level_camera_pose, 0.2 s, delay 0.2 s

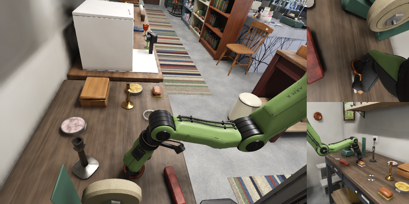R 7 553 314, 5 90 44, -68 35 -65, 11, tips 17 29 106, 17 67 108, 6 43 71, -10 41 62. Camera 1442, 7 64 76, 99 -10 0
R502638329505590544432535435011t500500500i500500500m500500500r500500500

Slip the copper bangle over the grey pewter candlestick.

R502637329505590544432535435010t500501500i500497500m500501503r500499503
